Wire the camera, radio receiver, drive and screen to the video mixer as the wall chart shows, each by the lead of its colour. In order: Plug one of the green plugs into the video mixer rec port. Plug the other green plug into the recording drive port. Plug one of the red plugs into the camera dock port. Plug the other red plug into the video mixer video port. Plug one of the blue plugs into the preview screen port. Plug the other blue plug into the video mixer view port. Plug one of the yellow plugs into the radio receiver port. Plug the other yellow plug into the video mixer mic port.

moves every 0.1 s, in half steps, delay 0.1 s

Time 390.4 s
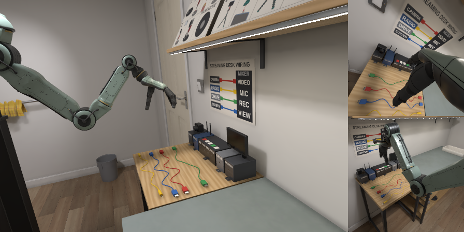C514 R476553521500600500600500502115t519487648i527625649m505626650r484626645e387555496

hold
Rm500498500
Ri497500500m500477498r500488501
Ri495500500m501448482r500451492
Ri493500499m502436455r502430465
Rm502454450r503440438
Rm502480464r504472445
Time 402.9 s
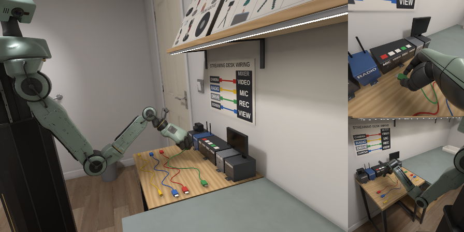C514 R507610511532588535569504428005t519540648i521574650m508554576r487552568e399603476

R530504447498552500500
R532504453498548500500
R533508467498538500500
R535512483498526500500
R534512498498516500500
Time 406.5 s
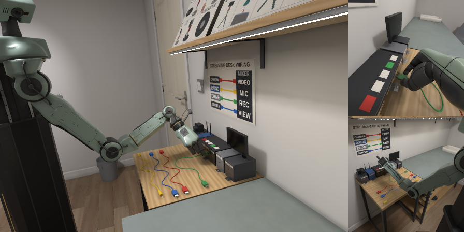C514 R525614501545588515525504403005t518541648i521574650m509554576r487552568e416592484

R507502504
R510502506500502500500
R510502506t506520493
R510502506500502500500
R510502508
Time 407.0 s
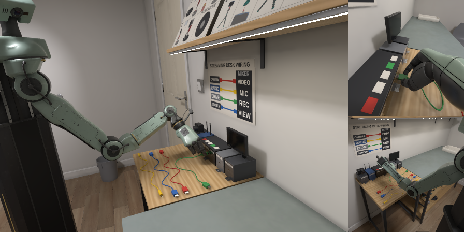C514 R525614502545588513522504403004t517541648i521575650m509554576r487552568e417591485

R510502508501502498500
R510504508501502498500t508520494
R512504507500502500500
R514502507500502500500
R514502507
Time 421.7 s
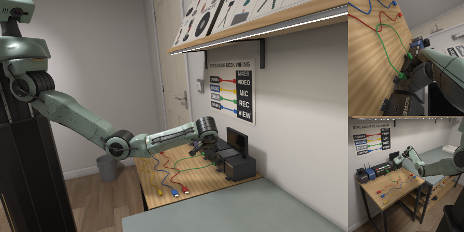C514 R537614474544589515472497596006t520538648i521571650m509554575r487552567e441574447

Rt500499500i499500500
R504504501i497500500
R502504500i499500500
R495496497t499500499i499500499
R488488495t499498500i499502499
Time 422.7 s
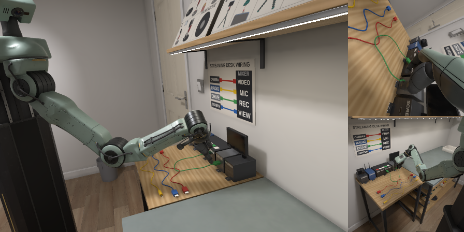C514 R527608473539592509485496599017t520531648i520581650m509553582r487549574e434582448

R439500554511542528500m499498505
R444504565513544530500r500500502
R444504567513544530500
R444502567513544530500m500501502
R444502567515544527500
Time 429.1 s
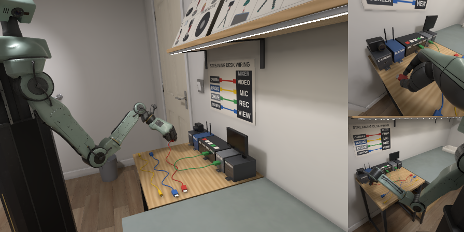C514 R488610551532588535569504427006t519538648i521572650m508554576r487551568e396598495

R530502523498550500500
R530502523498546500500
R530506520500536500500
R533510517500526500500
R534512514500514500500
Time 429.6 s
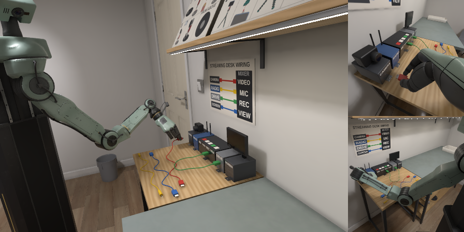C514 R497612557543588518533503406006t519538648i521572650m508554576r487551568e407584511

R531510511500506500500
R522508507500504500500
R514506505
Rt502512497i502488496
Rt502508498i501492497m500501499
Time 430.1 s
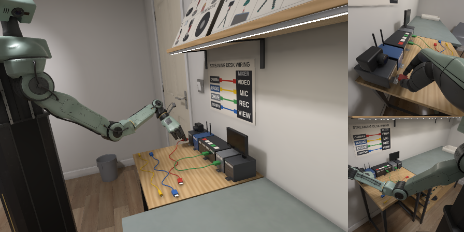C514 R504614559544588515527503404006t519538648i521572650m508554576r487551568e411579514

Rt502506498i501494498
R500500500m500500501
hold
hold
hold
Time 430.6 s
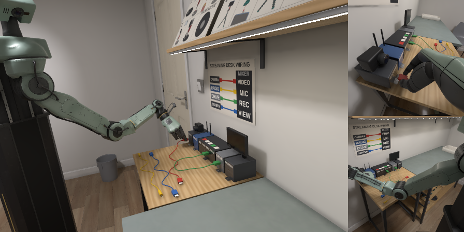C514 R504614559544588515527503404007t520537648i521573650m508554577r487551568e411579514

hold
R504498499502500500500
R510496500
R511498501
R509498502
R507498502502498500500
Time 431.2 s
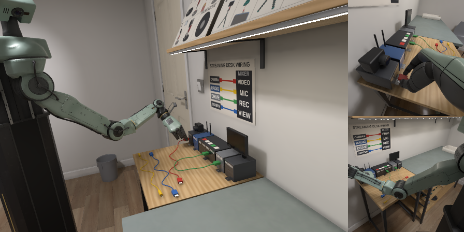C514 R505614559544588516527504404007t520537648i521573650m508554577r487551568e412578514

R507500502
R506500501500502500500
R507500502500504500500t501507499i501492498
Rt502509498i502491497
R502500501500502500500t503510498i502489497m500500499
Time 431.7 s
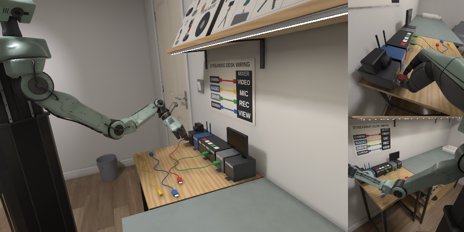C514 R506614560544588516527504404007t519537648i521573650m508554577r487551568e413577515

Rt503512497i502488496
Rt503513497i502486496
Rt503517495i502483494
Rt504520494i503480493
Ri504479493
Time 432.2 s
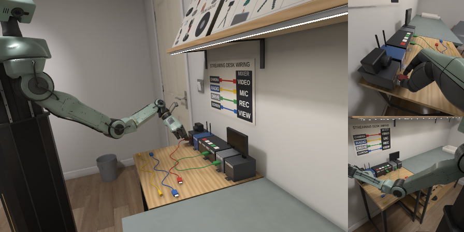C514 R506614560544588516526504403006t519538648i521572650m508554576r487551568e413576515

R504502501t504520493
R507502502500502500500
R507500504500504500500
R509500504502504500500
R509502504t506519494i503477491
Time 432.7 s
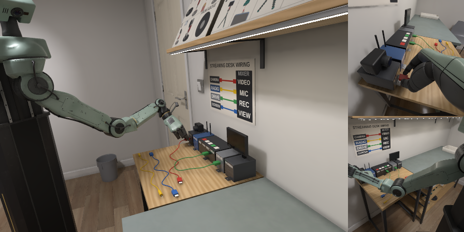C514 R507614560545588515523504403005t517540647i522573651m508554576r487551568e414575516

R510504506500502498500
R510502506500502498500
R510502508500502500500
R510504508500504500500
R512502507t508518495i503478492
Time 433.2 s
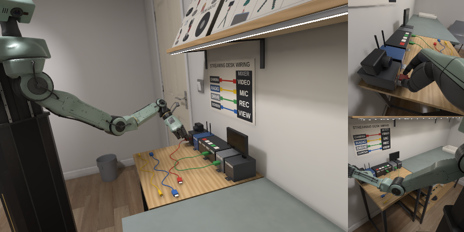C514 R507614560545588513521504402005t517540647i522573651m508554576r487551568e415573517

R512502507502502500500
hold
R514504507501502498500
R516504506
R514504505500500500500
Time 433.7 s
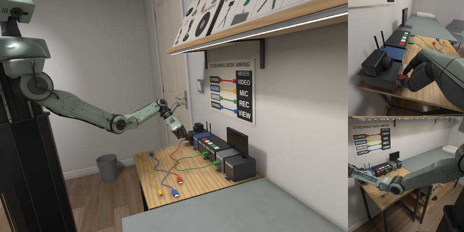C514 R508614561546588512518504402005t518540648i523573651m508554576r487551568e416571519

R513502503t509518494i502477491
hold
R513504503
Rt509519494i503479492
hold
Rt507515496i502484495
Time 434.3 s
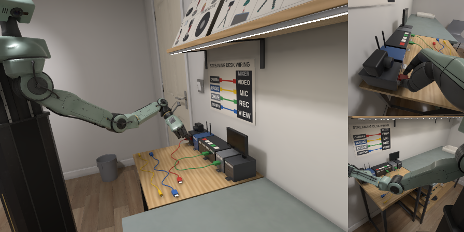C514 R508614561545588512519504402005t518539648i521573650m508554576r487551568e417570519

Rt503505499i501494499
R509504502t500499500i500500501
R506504501i500500499
R501504498t500499500i500500499
R493496496t501499500i500500499
R486486493t501498500i500503500
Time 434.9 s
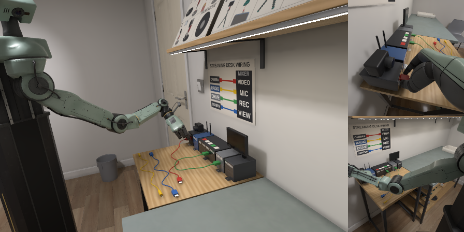C514 R509614561546588513519504402009t518536648i521575650m508554576r487551568e416571518

R470474489499494502500t501495500i499506500m500499503r500499503
R458470481496488507500i499505500m500500505r500499506
R456478463493478512500t501498500m500497507r500499506
R458490446487470515500m500499508r500499507
R473498424481464517500m500500505r500499506
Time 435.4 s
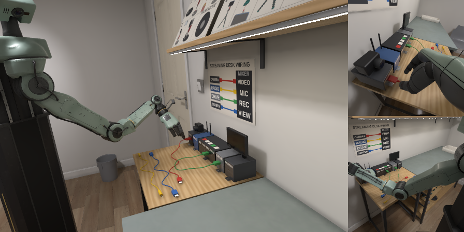C514 R498608553536592514534501406015t519532648i520581650m508551583r487550575e409583510

R491502405476460518500m500501505r500499505
R498504393473458517500t500500501
R500504391471458517500
R500502393471458515500m499501502
R500502393473456515500
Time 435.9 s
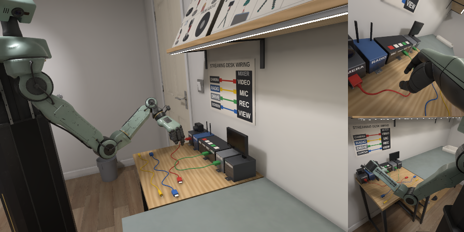C514 R496609524517599501569489429015t519532649i520581650m508552588r487549580e404596492

R500504393473456517500
R500504393471458517500m500500501
R500504393471458515500
R498504393473456515500
R498504393473456517500
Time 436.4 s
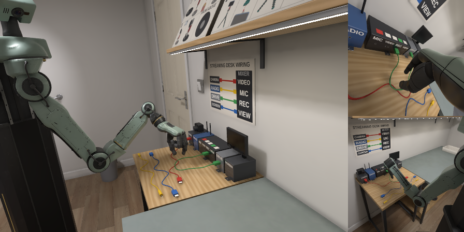C514 R495610493504598480594489468015t519533649i520581650m508552590r487549580e399603476

R499504395473458517500
R498508400472460513500
R497514406474462511500
R497518422479468507500
R498524441484474502500
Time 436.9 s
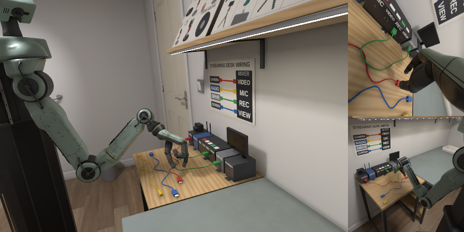C514 R494612465504591459600498506015t519533649i520581650m508552590r487549580e393607465

R496522460487482499500
R498514476494490499500
R499508488
R500504498498500499500
R500500500
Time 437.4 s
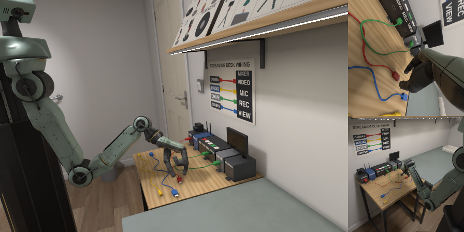C514 R494616458509588454599498515015t519533649i520581650m508552590r487549580e388608462

R500500500500500500500
hold
hold
R499506506
R497514513
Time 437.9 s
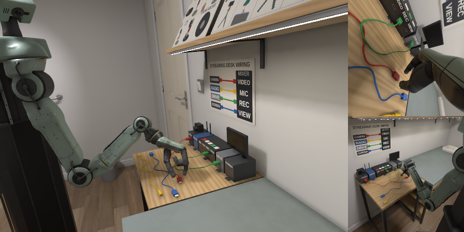C514 R494616459509588454599498515015t519533649i520581650m508552590r487549580e388608462

R498524515
R497528513
R498524509
R500516502
R500510500
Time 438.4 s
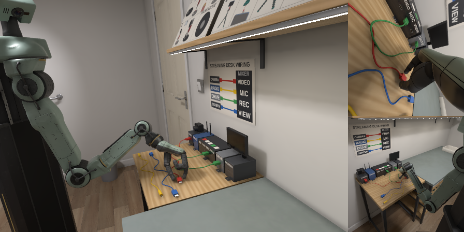C514 R494622462509588454599498515015t519533649i520581650m508552590r487549580e385609462

hold
Rt501499500
hold
Rt501502500i500498500
Rt502505500i501495500
hold
Rt501506500i500494500
Rt501505500i501494500
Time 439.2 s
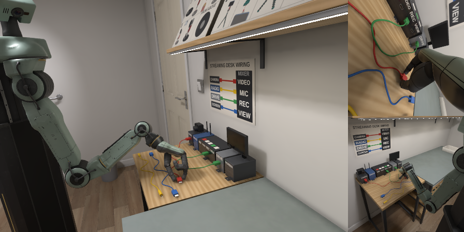C514 R494623462509588454599498515010t519536649i521577650m508552590r487549580e385609462

Rt501505500i501494500
Rt501502499i501496499
Rt501504498i501495498m500500497r500500498
Rm500499496r500500496
Rt501506499i501493499m500500496
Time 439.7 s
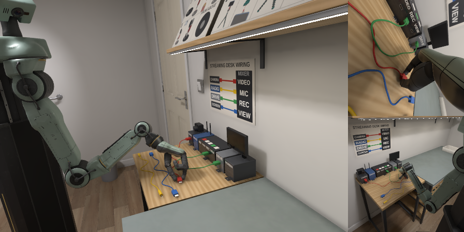C514 R494623462509588454599498515007t519538649i521575650m508553588r487549579e384609462

Ri501493499m500500496r500500497
Rr500501497
hold
R500502498t500507499i501492498m500500499
R500496498t501512497i502487496m500500498r500500499
R500486500t502517495i503482494m500500497r500501497
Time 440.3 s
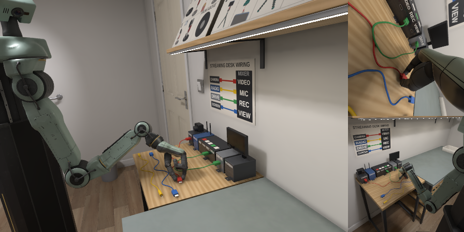C514 R494623462509588454599498515006t519539649i521574651m508553583r487550573e385609462

R501472506500494500500t502513496i502487496m500500496
R503464514500484500500t501509498i501491498r500501497
R507462527500472500500m500500497r500501497
R511464538500460502500i501490497m500501497
R512468542500454502500t502512497i502489497
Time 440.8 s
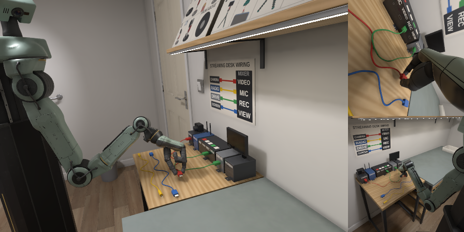C514 R495615465515588455596498528006t519539649i521574651m508553579r487551569e387609462

R513474546500450500500t502513496i502487496
R514484548502448500500t502515496i502486496
R514492548502448500500t502516495i502485495m500500499
R516498548502448500500t502518494i503483494
R518502547502448501500
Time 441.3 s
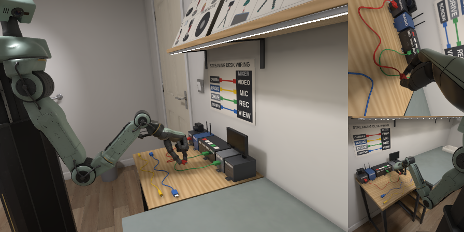C514 R499609479533588466573499569006t519539649i521573651m508554576r487552568e392607462

R518504547502448501500t502517495
R516502548502446500500
R516502548502448500500
R518502547500448502500
R518504547500448502500
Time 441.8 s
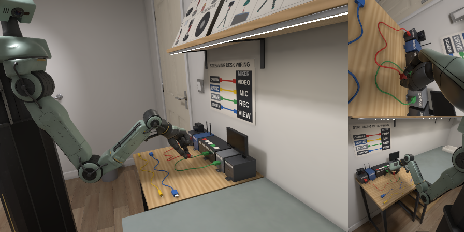C514 R505610494546588489526499597006t519539649i521573650m508554576r487552568e405603462

R518504547502448501500
R519504545502450501500
R523504542502454500500
R525506535500466500500
R529510526500476502500
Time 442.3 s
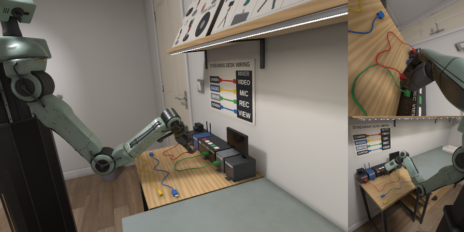C514 R510611507546588509483499598006t519539649i521573650m508554576r487552568e417596463

R531512517502486501500
R531512509502494500500
R522508505500496500500
R513504503
R507502502t503515496i502486496r499500499
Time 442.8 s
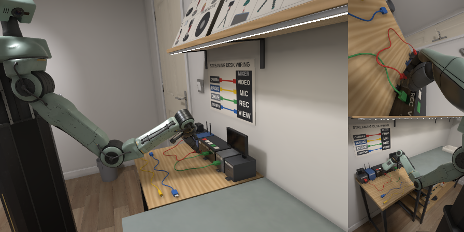C514 R518614511544589516470498595006t519539649i521573650m508554576r487552568e426589465

R502500501500500498500t502510497i501490497
Rt502509498i501492498
Rr500500501
Rm500500501
hold
hold
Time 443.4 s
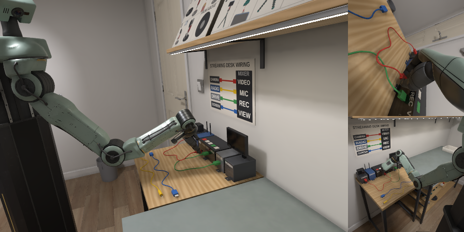C514 R519614512544588516469499595006t519539649i521574651m508554576r486552568e426589465

R505498503502502500500
R512496505502504501500
R511496503
R507498502500500500500
R505502503
R507500502
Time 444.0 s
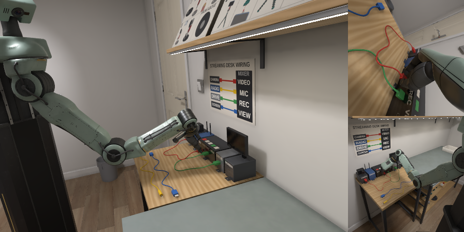C514 R521614513544588516471497596006t520539649i521574651m508554577r486552568e428588465

R506500501
R506500501i501490497
R506502501t500511497i501489497
Rt500513496i501487496m500500499r500500499
Rt500515496i502486496
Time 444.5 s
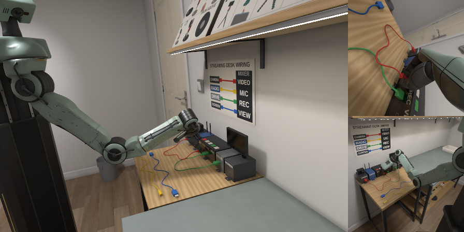C514 R522614513544588516471497596006t520539649i521574651m508554577r486552568e429587465

Rt501516495i503484495
Rt501520493i503480493
Rt502528490i504472489
Rt502529489i505471488
R506500501
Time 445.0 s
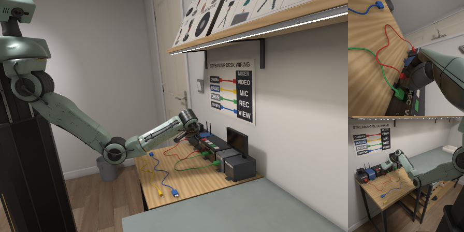C514 R522614513544588516471497596005t520540649i521573651m508554576r486552567e429587465

hold
R509502502500502498500
hold
R509502502
R511502503
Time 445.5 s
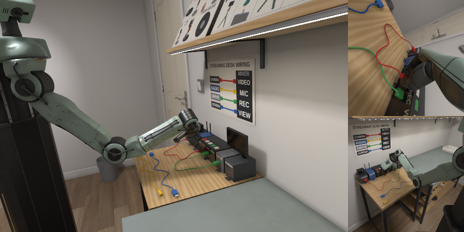C514 R522614513544588515471498596005t520540649i521573650m508554576r486552567e429587466

R511502503
R511502503
R513504503
hold
R513504503
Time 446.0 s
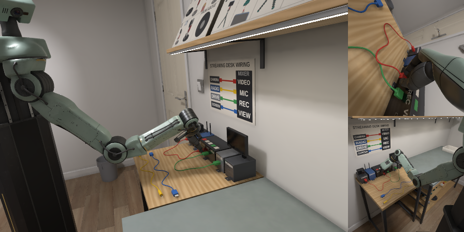C514 R523614513544588515471498596005t522540649i522573650m508554576r486552567e429586466

Rt499528489
R515504502
hold
R513504503
hold
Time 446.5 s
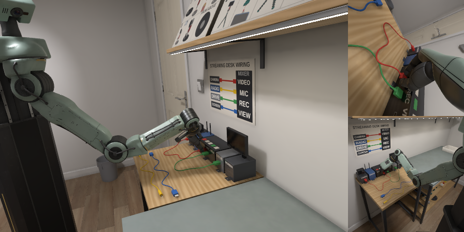C514 R524614514544588515471498596005t521540649i522573650m508554576r486552567e430586466

R513504503
hold
hold
Rt500515495i502485495
R511504503t501500500i500499500
R509504502t500499500i500501500
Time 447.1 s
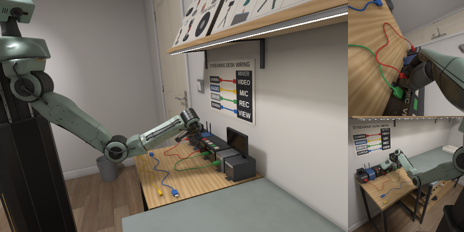C514 R524614514544588515471498596005t521539649i522573650m508554576r486552567e430585466

R504504501
R495498497t499500500i500501500
R484488496500502500500
R469476491500506502500t499496499i499504499m500500501r500500501
R454470482500512502500t499494499i499506499m500499506r500498506
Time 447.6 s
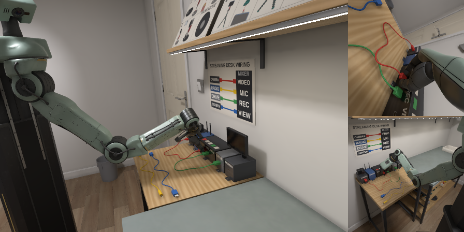C514 R522612513545588515473498596009t521537649i522576651m508554576r486552567e428588465

R447478468500524500500t499495500i499505500m500498509r501497508
R443492452500534500500i499502500m500498509r501497508
R450500432500544500500m500500506r500499506
R463502416500550500500m500501504r500500504
R470504411500552500500m500500503
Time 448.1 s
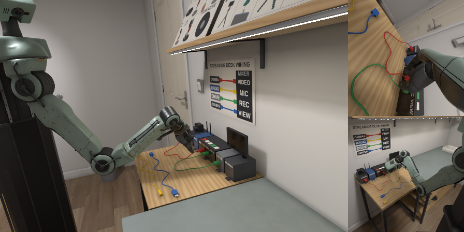C514 R509608502547588503499498600016t520531649i520581650m508551586r487548577e413598462

R474504410498554500500m500501503
R473504408498554500500r500500501
R473504406498554500500
R475506405498554500500t499501500
R475506407498554500500
